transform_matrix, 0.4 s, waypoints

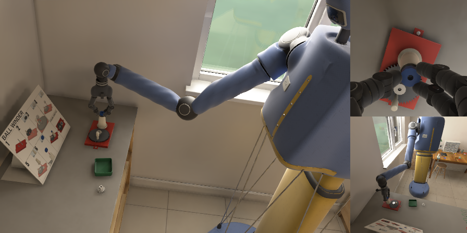R 921 -403 132, 0 1 -100, -98 -19 0, 17, tips 0 -21 177, 15 19 178, -15 17 178. Base. Camera 724 1002 1237, -11 -78 -61, -99 3 14
matrix: 0.191 -0.982 -0.001 0.921 -0.982 -0.191 0.006 -0.403 -0.007 0.000 -1.000 0.132; gripper: 0.017; thumb: 0.000 -0.021 0.177; index: 0.015 0.019 0.178; middle: -0.015 0.017 0.178
base: 0.000 0.000 0.000

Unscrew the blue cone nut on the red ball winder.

matrix: 0.065 -0.998 -0.002 0.921 -0.998 -0.065 0.001 -0.405 -0.001 0.002 -1.000 0.131; gripper: 0.025; thumb: 0.000 -0.026 0.177; index: 0.015 0.024 0.178; middle: -0.015 0.022 0.178
